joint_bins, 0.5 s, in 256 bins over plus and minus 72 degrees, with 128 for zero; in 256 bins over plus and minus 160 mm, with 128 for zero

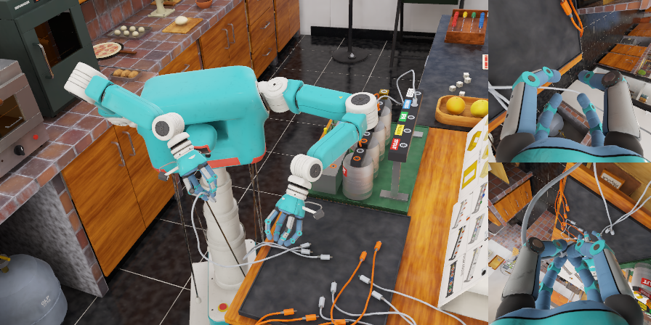R joints 136 36 -114 92 -64 33 123, 525 33 297, 50 41 -76, -66 75 -4, 6, tips 0 -14 121, 5 0 115, 0 5 116, -15 0 121. L joints 76 70 -74 105 -99 38 60, 567 204 141, 54 -47 -70, 83 19 52, 36, tips 0 25 123, 25 0 123, 0 -25 123, -25 0 123. Torso joints 452. Base. Camera 1545 161 1138, -81 -2 -59, 6 99 -11

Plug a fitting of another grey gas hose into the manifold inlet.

129 128 128 129 128 128 129 0 128 128 128 128 128 128 128 128 128 128 128 128 128 129 128 130 126 128 130 73 128 128 128 128 128 128 128 128 128 128 128 128 128 152 125 138
